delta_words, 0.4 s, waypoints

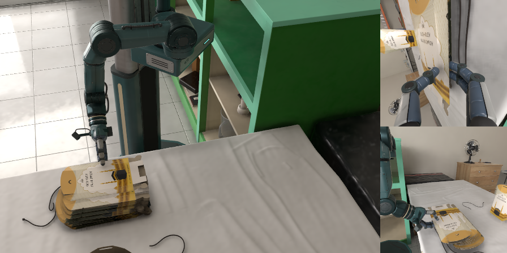R -260 1092 983, 18 56 -81, -12 83 55, 13, tips 0 -14 122, 10 14 123, -10 13 123. Camera 1156, 2 68 73, 100 -3 0

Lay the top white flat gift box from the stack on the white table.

R right 1 near 2 close 13t500508500i500491499m500491499
